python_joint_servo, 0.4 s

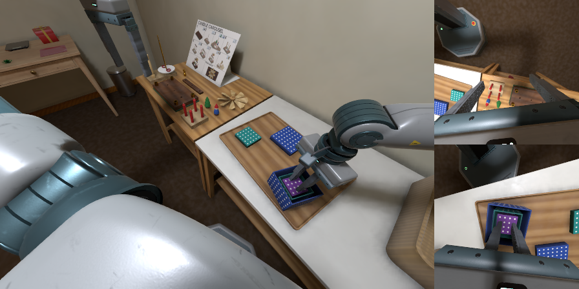R joints 105 28 -103 133 -85 77 -34, 413 -86 81, 0 0 -100, 68 73 0, 26. L joints 7 115 10 109 119 -97 22, 402 533 305, 0 0 -100, 0 100 0, 128. Torso joints 566. Base. Camera 119 40 524, 53 31 -79, 51 -86 0
right.servo_j([1.826, 0.493, -1.796, 2.328, -1.479, 1.346, -0.590])
right.gripper.move(0.026)
left.servo_j([0.122, 1.999, 0.175, 1.903, 2.077, -1.699, 0.377])
left.gripper.move(0.128)
torso.move(0.566)
base.move(0.000, 0.000, 0.000)

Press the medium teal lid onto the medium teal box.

right.servo_j([1.860, 0.315, -1.741, 2.071, -1.371, 1.403, -0.780])
right.gripper.move(0.044)
left.servo_j([0.124, 1.998, 0.174, 1.903, 2.076, -1.699, 0.377])
